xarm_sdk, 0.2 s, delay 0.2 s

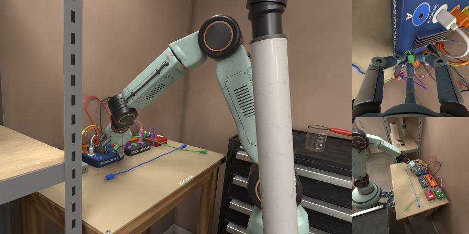R 541 -22 56, 55 -44 -71, 69 -24 69, 25, tips 0 -20 146, 18 10 147, -18 10 147. Base. Camera -112 595 356, 53 -83 -19, -83 -55 8
arm.set_servo_cartesian([540.9, -22.4, 56.0, 135.8, 10.0, 61.6])
arm.set_gripper_position(149)
arm.move_thumb(0.0, -20.2, 146.3)
arm.move_index(17.8, 10.3, 146.7)
arm.move_middle(-17.9, 10.1, 146.7)
base.move(0.0, 0.0, 0.0)

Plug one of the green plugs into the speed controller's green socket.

arm.set_servo_cartesian([548.0, -26.2, 71.9, 159.9, 2.5, 62.1])
arm.set_gripper_position(143)
arm.move_thumb(0.0, -18.5, 146.8)
arm.move_index(16.0, 8.9, 146.7)
arm.move_middle(-15.4, 9.2, 146.8)
base.move(-0.1, 0.1, 0.0)
